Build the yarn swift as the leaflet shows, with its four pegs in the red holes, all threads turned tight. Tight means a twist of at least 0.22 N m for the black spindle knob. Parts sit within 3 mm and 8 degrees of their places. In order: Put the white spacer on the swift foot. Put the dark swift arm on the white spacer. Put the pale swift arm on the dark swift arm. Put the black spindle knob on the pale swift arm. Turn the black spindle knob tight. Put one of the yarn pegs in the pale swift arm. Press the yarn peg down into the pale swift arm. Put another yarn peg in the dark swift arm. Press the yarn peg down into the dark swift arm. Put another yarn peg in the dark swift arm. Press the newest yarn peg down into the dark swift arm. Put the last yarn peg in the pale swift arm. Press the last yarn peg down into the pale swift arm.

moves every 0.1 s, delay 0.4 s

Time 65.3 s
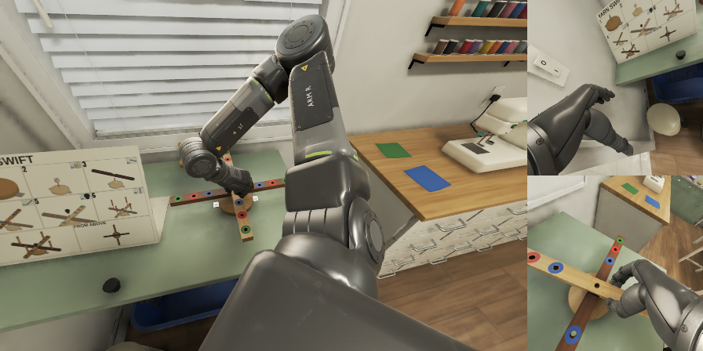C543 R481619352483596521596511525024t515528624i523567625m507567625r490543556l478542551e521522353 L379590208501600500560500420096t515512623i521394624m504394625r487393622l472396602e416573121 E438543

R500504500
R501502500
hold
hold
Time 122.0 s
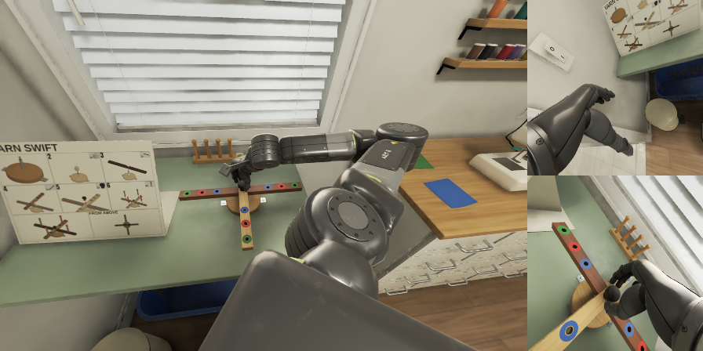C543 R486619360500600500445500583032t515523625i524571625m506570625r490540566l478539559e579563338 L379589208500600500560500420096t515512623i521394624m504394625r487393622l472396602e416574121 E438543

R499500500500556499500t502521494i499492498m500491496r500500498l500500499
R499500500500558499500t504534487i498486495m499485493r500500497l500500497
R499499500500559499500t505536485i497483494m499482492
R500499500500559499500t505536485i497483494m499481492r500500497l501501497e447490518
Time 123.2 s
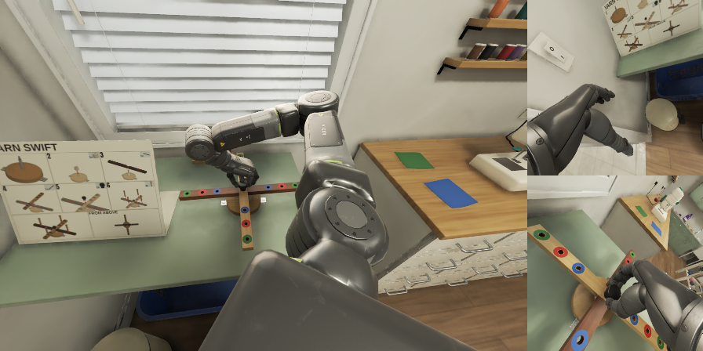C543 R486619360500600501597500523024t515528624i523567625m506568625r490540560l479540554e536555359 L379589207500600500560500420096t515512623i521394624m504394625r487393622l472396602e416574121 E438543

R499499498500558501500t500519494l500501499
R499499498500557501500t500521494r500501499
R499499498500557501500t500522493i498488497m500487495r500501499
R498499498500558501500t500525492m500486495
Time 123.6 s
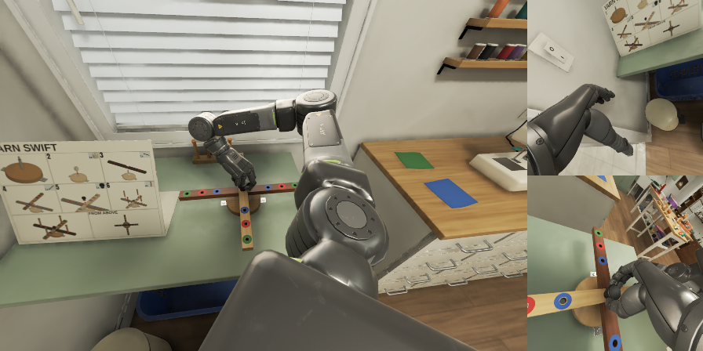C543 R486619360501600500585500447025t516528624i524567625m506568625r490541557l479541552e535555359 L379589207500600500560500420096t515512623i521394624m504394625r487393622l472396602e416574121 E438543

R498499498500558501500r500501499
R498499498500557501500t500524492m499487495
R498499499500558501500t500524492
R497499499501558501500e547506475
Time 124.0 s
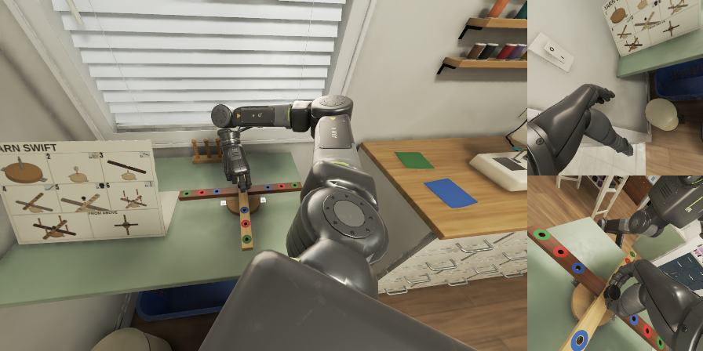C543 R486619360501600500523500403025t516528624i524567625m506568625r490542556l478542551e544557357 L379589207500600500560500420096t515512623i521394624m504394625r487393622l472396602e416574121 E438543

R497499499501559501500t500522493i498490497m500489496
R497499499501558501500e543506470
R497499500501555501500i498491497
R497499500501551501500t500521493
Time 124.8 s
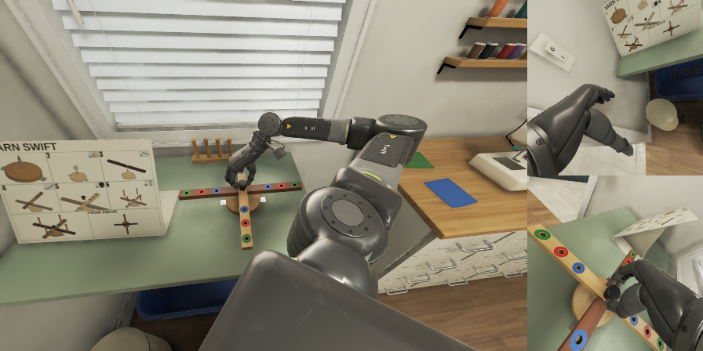C543 R486619360501600500403501475025t515527624i524566625m507568625r490543556l478542551e577559340 L379588208500600500560500420096t515512623i521394624m504394625r487393622l472396602e415574121 E438543

hold
R499500500500500500500i498490497
hold
hold
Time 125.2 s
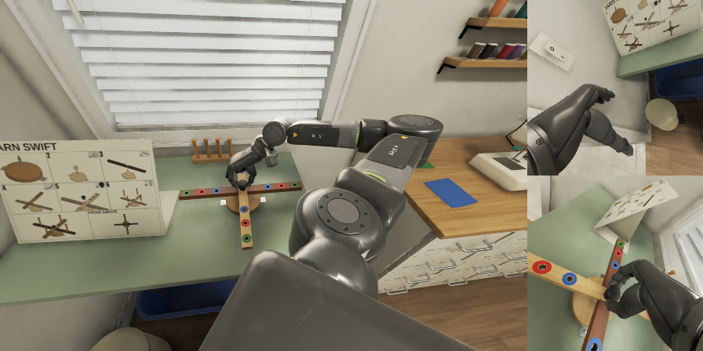C543 R486619359500600499400500499025t514526624i524565625m506567625r490543556l478542551e581557336 L379588208500600500560500420096t515512623i521394624m504394625r487393622l472396602e415574121 E438543

hold
R499500500500500500500
hold
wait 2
R498500501501495500500t502523492i498491497m500489496
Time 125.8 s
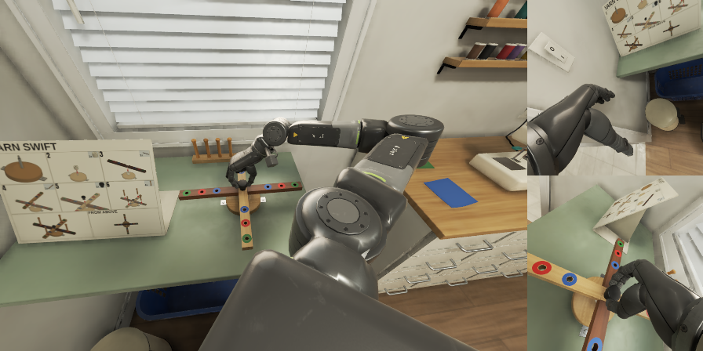C543 R487619359500600499400500500025t514527624i524565625m506567625r490543556l478542551e581557336 L379588208500600500560500420096t515512623i521394624m504394625r487393622l472396602e415574121 E438543

R498499501502488500500t501510498i499496499m500495499
R498500501502473500500t500499500i500501500m500501500
R498500501501458500500t499499500
R498500501500447500500t498499500i500501500m500502500
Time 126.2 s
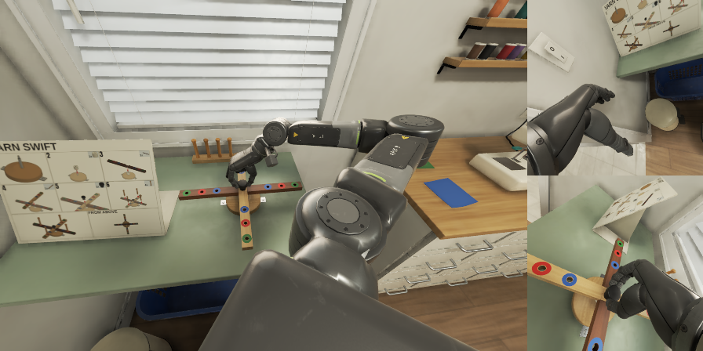C543 R487619359500600498400500500025t514527624i524565625m506567625r490543556l478542551e581557336 L379588208500600500560500420096t515512623i521394624m504394625r487393622l472396602e415574121 E438543

R498500500500441500500t498499500i500502500m500503500
R499500500500439500500t499496500i500504500m500505500r500500501
R499499499500438500500t500494500i500508500m500506500r500499502l500499501
R499499499500438500500i500506501m500504500r500498506l500498505
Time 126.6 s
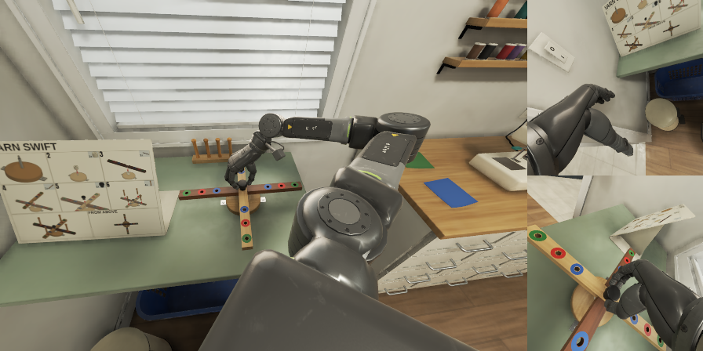C543 R486619360501600500407500462029t516524624i524567625m506568625r490543556l478542551e577558340 L379588208500600500560500420096t515512623i521394624m504394625r487393622l472396602e415574121 E438543

R499499499500439500500t501498500r500499504l500498504
R500500499500439500500r500499503l501499506e456497517
R500500499500439499500r500498504
R500499500500439499500l501500504
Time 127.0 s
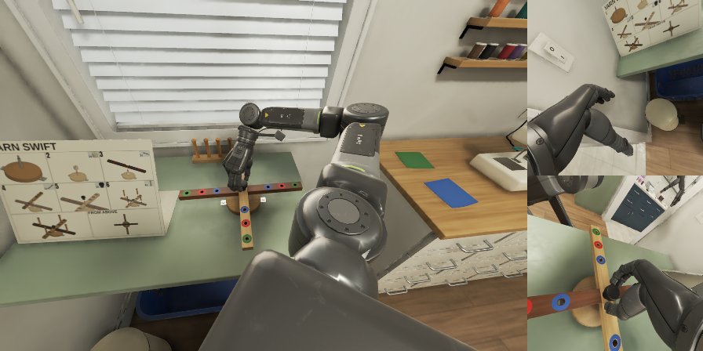C543 R486619360500600500462500407039t514519624i524573625m506574625r490542557l478541551e562558350 L379588207500600500560500420096t515512623i521394624m504394625r487393622l472396602e416573121 E438543

R501499500500439499500l500500502
R500499500500440499500r500500502
R500499499500440499500r500501501e483496503
R500499499500441500500r500501501
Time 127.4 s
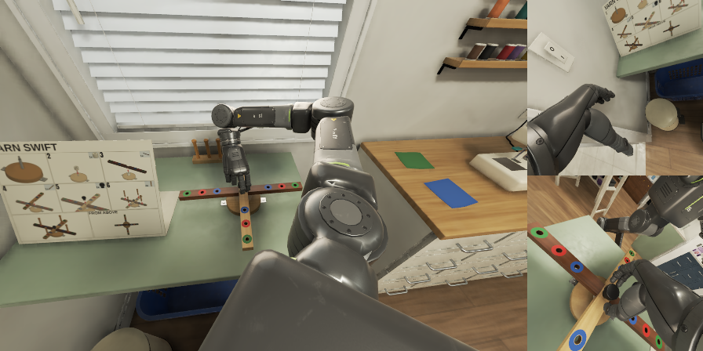C543 R486619360499600500541500409042t515518624i524575626m506575625r490540563l479539558e545558357 L379589207500600500560500420096t515512623i521394624m504394625r487393622l472396602e416574121 E438543

R500499499500440500500e497490501
R500499499500440500500
R500499500500441500500
R501499500500442499500
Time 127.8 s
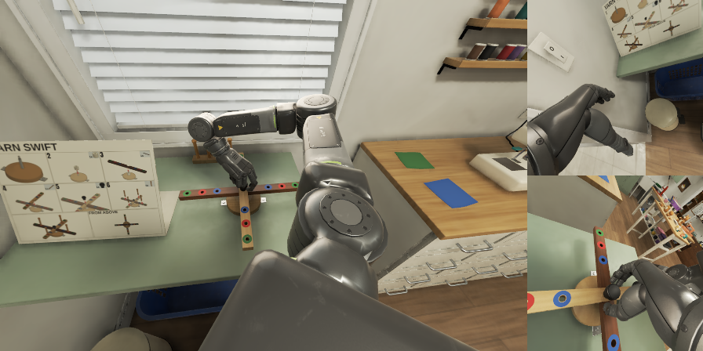C543 R486619360500600500595500467042t515518624i524575626m506575625r490540565l479539559e535557359 L379589207501600500560500420096t515512623i521394624m504394625r487393622l472396602e416573121 E438543

R501500500500441500500
R500500500500441500500
R500499500501442500500
R500499499501441500500
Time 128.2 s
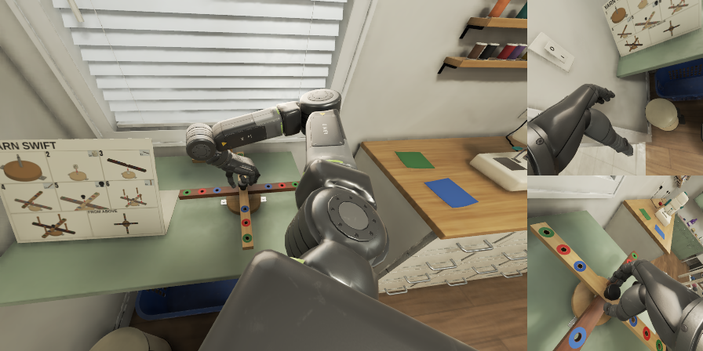C543 R487618360500600500589501546042t515518624i524575626m506575625r490540566l479539559e537554359 L379588207501600500560500420096t515512623i521394624m504394625r487393622l472396602e416573121 E438543

R500499499500440500500
R500499500500441500500e564514460
R500499501500443501500
R499499501501457501500
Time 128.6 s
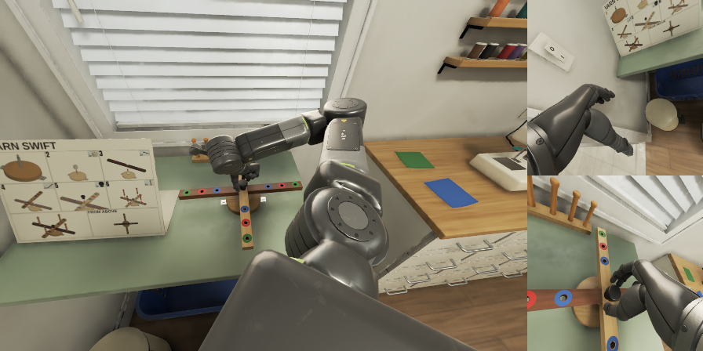C543 R486619359500600500529500596042t515518624i524575626m506575625r490540566l479539559e552557355 L379588207501600500560500420096t515512623i521394624m504394625r487393622l472396602e416573121 E438543

R500499502501477501500
hold
hold
hold
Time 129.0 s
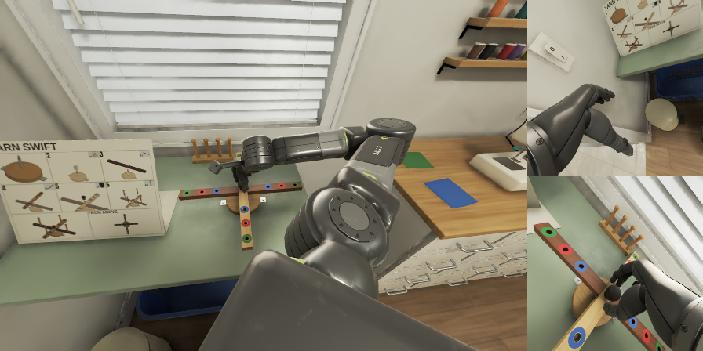C543 R486619359501600500453501588042t515518624i524575626m506575625r490540566l479539559e574562342 L379588207501600500560500420096t515512623i521394624m504394625r487393622l472396602e416574121 E438543

hold
hold
hold
R500500500
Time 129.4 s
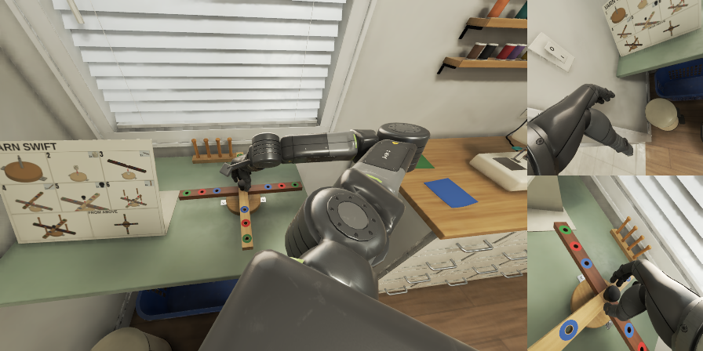C543 R486619360500600500443500582042t515518624i524575626m506575625r490540566l479539559e580563337 L379589207501600500560500420096t515512623i521394624m504394625r487393622l472396602e416574121 E438543

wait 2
R499500500
hold
R499500501500501500500t500504500i500495500m500497500
R499500501500503500500t500509500i500489500m500491500
R499500500500507500500t500503500i500496500m500497500
R499499500500514500500t501512497i499494498m500494498r500500499l500500499
R499499500499522500500t502524492i498489496m500490496r500500497l500500497
R499499500499537500500t503528491i498486496m500487496l501500497
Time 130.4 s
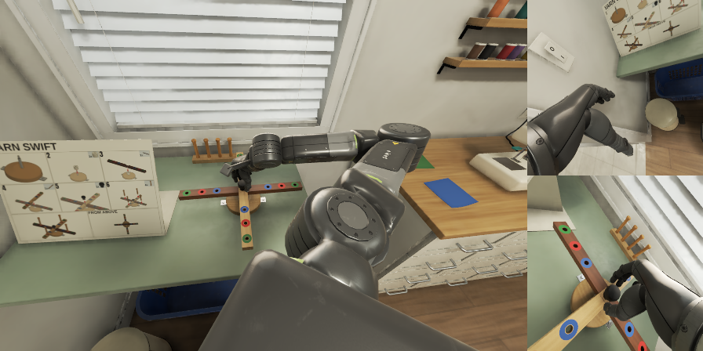C543 R487619360500600500443500582040t515519624i524574626m506575625r490540566l479539559e580563337 L379588207500600500560500420096t515512623i521394624m504394625r487393622l472396602e416574121 E438543

R498499500500550499500t504530489i498484495m500487495r500500497
R498499501500556499500t504532487i497482494m499485494r500500497l501501498
R498499501500558499500t505536485i497481494m499483493l500500498
R499499501500559499500r500500497l500500498e441488525
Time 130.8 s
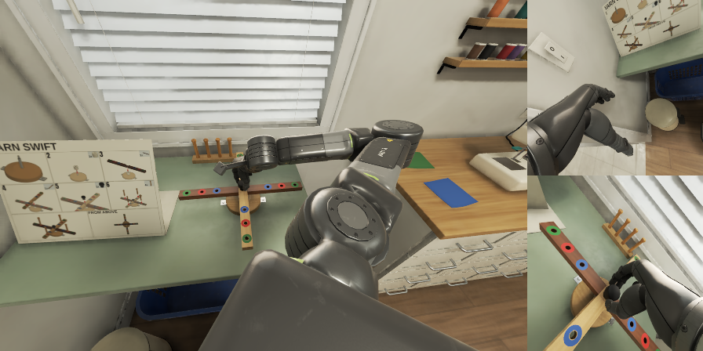C543 R487619360500600500458500591026t515526624i524567625m506568624r490540564l478539558e576562341 L379588207500600500560500420096t515512623i521394624m504394625r487393622l472396602e416574121 E438543

R500499501500558499500r500500497l500500498
R500499501500558499500l500501498
R500500500500558499500e467493508
R500499500500559500500t507535485i497483494m500485494r499501499l500501498
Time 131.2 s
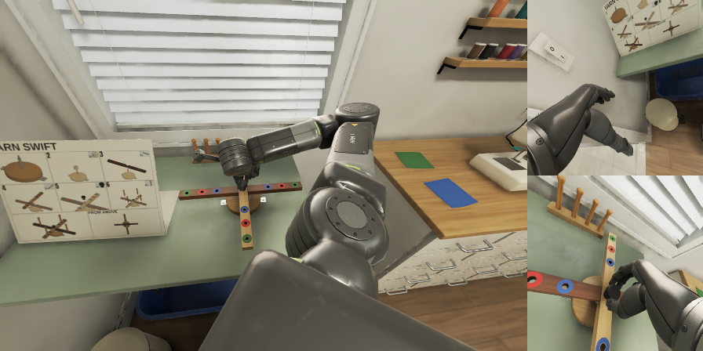C543 R487619360499600499528501596024t514527624i524566625m506567624r491540561l479540555e555558354 L379589207500600500560500420096t515512623i521394624m504394625r487393622l472396602e416574121 E438543

R500499500500559500500
R500499500499558500500t507534486r500501499
R500499500499557500500
R500499500500558500500t506529489i498485495m499487495r500501499l500501499
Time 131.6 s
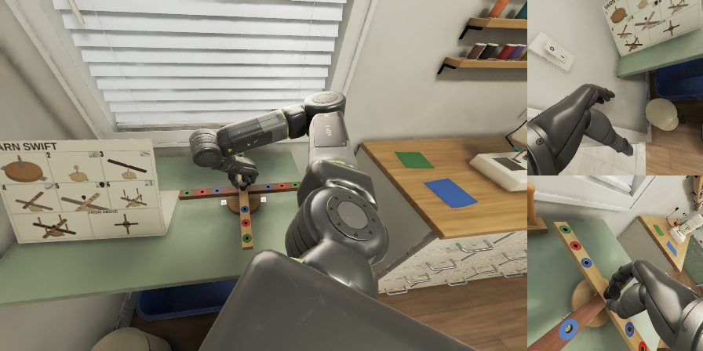C543 R487619360500600500587500549024t513527624i524566625m506567624r491540558l479541553e539555359 L379589207500600500560500420096t515512623i521394624m504394625r487393622l472396602e416573121 E438543

R500499500500558500500t505523492i498488496m500490496
R500499499500558500500r499501499e520499497
R500499499500558500500r499502499
R500499499501558500500t506528490i497485496m499487495
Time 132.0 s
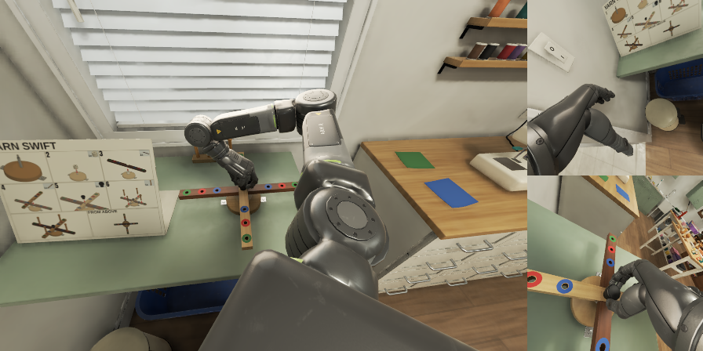C543 R487619359500600500598500482024t514527624i524567625m506567625r490541557l478541551e535555359 L379588207500600500560500420096t515512623i521394624m504394625r487393622l472396602e416573121 E438543

R500499499500557500500t507532487i497483494m499485494r500501500
R500499499500557501500t508536485i497481494m499483493
R499499499500555501500
R499499499500498500500t511536485
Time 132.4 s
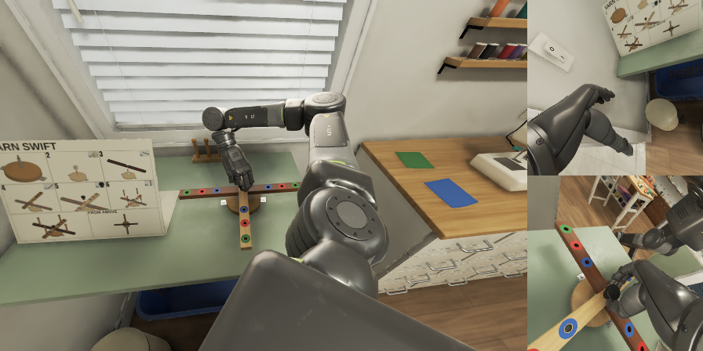C543 R487619360500600500557500418025t514527624i524567625m506567625r490542556l478542551e541555358 L379588207501600500560500420096t515512623i521394624m504394625r487393622l472396602e416573121 E438543

Rt513536485
Rt515536484m499482492
Rt509537483m499485493
hold
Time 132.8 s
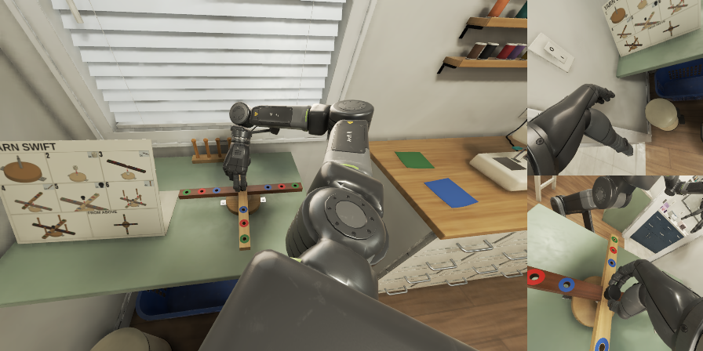C543 R487619360500600500474500403024t509528623i525565625m506568625r490543556l478542550e557558353 L379588207500600500560500420096t515512623i521394624m504394625r487393622l472396602e416574121 E438543

Rt508536484i496481493
R500499499500506500500
R500499499500513500500
R500499499500518500500
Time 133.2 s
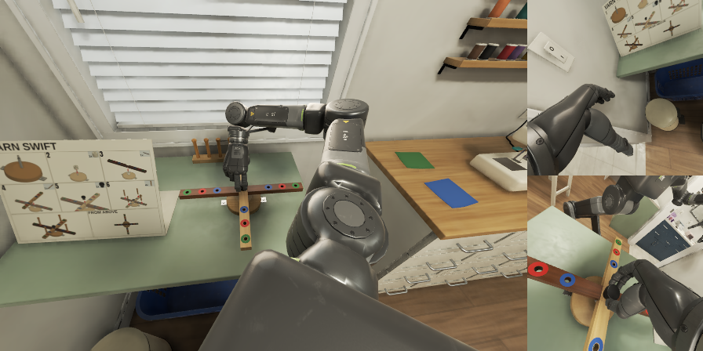C543 R487619360500600500494500400024t515527624i525566625m505566624r490543556l478542550e553557355 L379589207501600500560500420096t515512623i521394624m504394625r487393622l472396602e416574121 E438543

R499499499500519500500
R499499499500514500500
R498499499500508500500
hold
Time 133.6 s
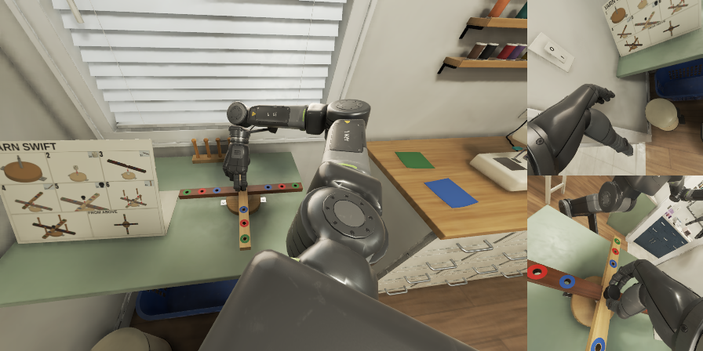C543 R487619360500600500487500401024t513527624i524566625m505566624r490543556l478542550e554558354 L379588207500600500560500420096t515512623i521394624m504394625r487393622l472396602e416574121 E438543

R498499500t514536484m501483493
hold
R499499499500500500500
hold
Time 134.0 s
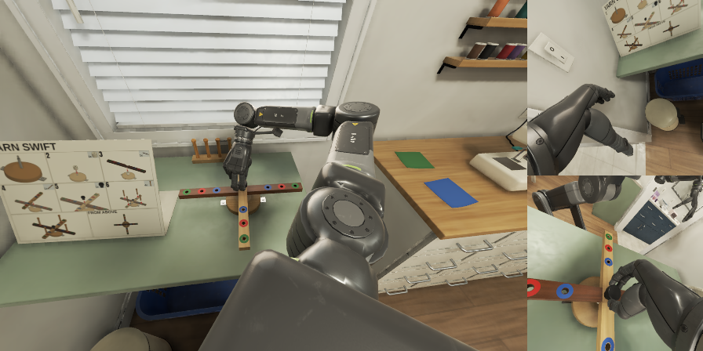C543 R487619360500600500470500405024t510528623i524566625m505567625r490543556l478542550e558558352 L379588207500600500560500420096t515512623i521394624m504394625r487393622l472396602e415573121 E438543

Rt515536484
hold
R499499499500500500500
hold
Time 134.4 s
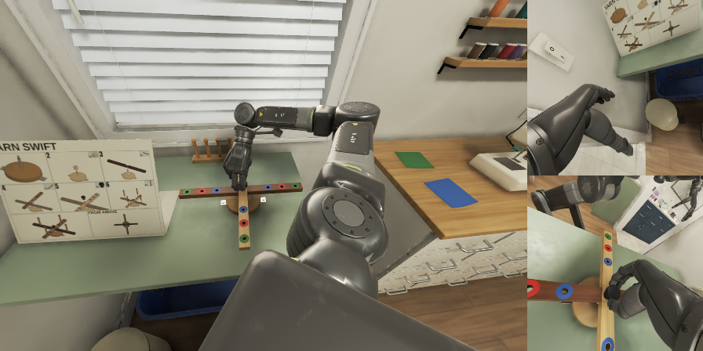C543 R487619360500600499470500405024t511528624i524566625m507567625r490543556l478542550e558558352 L379588207500600500560500420096t515512623i521394624m504394625r487393622l472396602e416574121 E438543

Rt515537483m498482492
hold
Rt514532487i497484494m499485493
R499499499500502500500t506514497i499493498m501494498
Rt500499500i500501500m501500500
R499499500501502500500t500499500m501501500
Rt501499500i499502500m500502500
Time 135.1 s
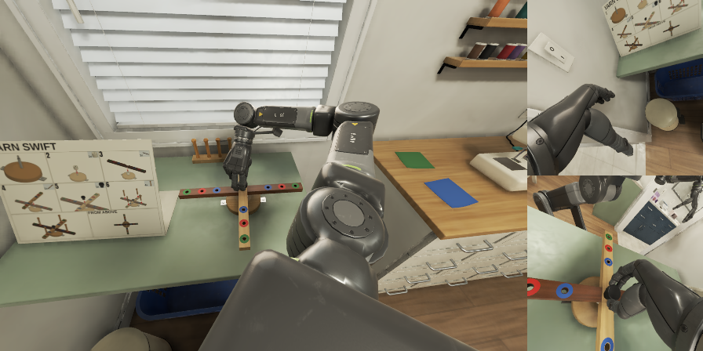C543 R487619360500600499471499404024t512528624i524566625m505567625r490543556l478542550e557558352 L379588207500600500560500420096t515512623i521394624m504394625r487393622l472396602e416573121 E438543

Rt501499500i500502500m500502500
R499499500500501500500t501496500i500504500m500504500
Rt503489500i500511500m500510500r500500503l500499501
Rt503489500i499512500m500511500r500499504l501498505
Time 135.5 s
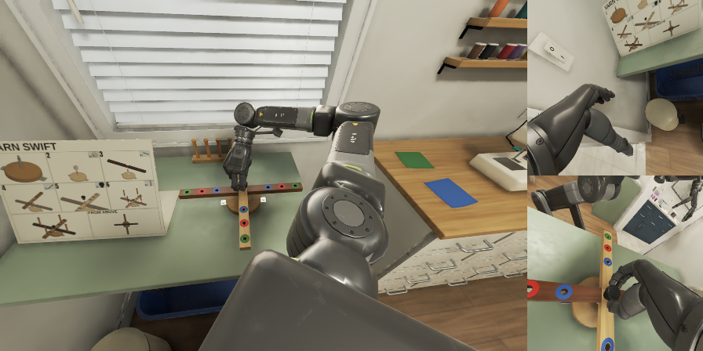C543 R487619360500600500469500405028t511525624i525567625m506569625r490543556l478542550e558558352 L379588207500600500560500420096t515512623i521394624m504394625r487393622l472396602e416573121 E438543

Ri499508500m500507500r500498507l501497505
Rt501497500m500502500r500499504l501498506
Rr500500503l500500503
Rr500500502l500500503
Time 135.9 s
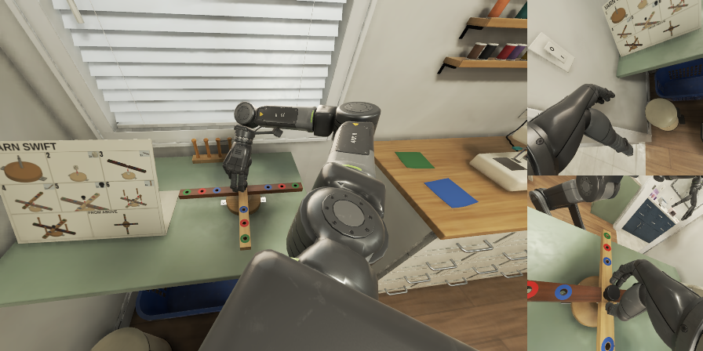C543 R487619360500600500468500405043t513518624i524575625m506576625r490543557l478542551e558558352 L379588207500600500560500420096t515512623i521394624m504394625r487393622l472396602e416574121 E438543

Rr500500502
R500499500
R500490500r500499501l501500501
R500479500r500499501
R499469500500497500500
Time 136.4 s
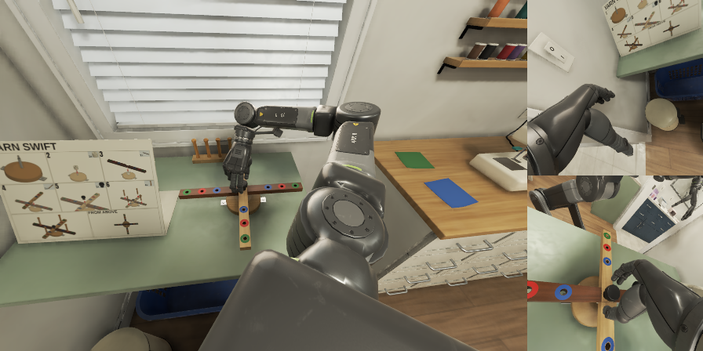C543 R487619360500600500468500405053t514513624i524581625m506581625r490542564l478539558e558558352 L379588207500600500560500420096t515512623i521394624m504394625r487393622l472396602e416573121 E438543

R498465501500493499500r500499501
R495474503500488499500
R494490504501483498500
R494501505501479498500
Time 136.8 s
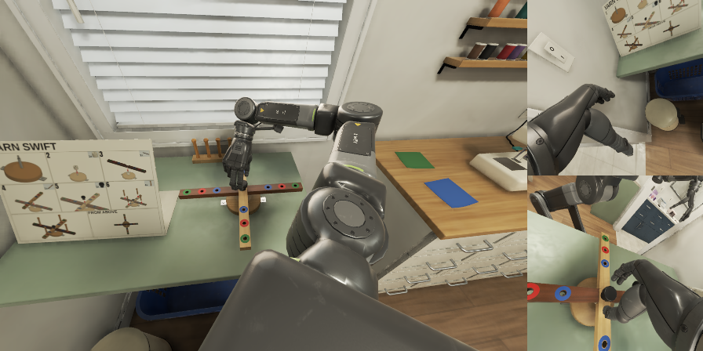C543 R487614360500600500469500405053t514513624i524581625m506581625r490541565l479539559e559558352 L379588207500600500560500420096t515512623i521394624m504394625r487393622l472396602e416574121 E438543

R494504506501478498500
R494504506501479499500
R495504506502480499500
R495504505502480499500
